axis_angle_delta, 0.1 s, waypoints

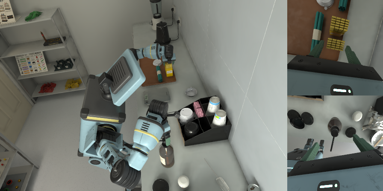R 377 -280 307, 0 -1 -100, 35 -94 1, 110. L 535 563 144, 1 43 -90, 100 -1 0, 70. Base. Camera 368 -860 1165, -6 72 -69, 99 -7 -15

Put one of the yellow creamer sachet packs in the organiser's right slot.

right position: -0.1 0.0 0.1; rotation: 0.56 -0.34 0.76 0.3
left position: 0.0 0.0 0.0; rotation: 0.69 -0.19 -0.70 0.6
base: 0.0 0.0 0.0
